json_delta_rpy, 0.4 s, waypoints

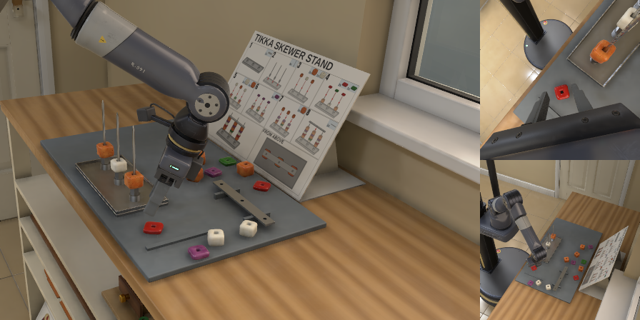R 451 -231 74, -33 24 -91, 57 82 1, 46. Base. Camera 56 -1072 585, 51 75 -42, 84 -54 6

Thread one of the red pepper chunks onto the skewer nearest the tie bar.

{"arm": {"position": {"x": 0.3, "y": -1.5, "z": -46.2}, "rotation": {"roll": 0.0, "pitch": 0.1, "yaw": -0.5}}}
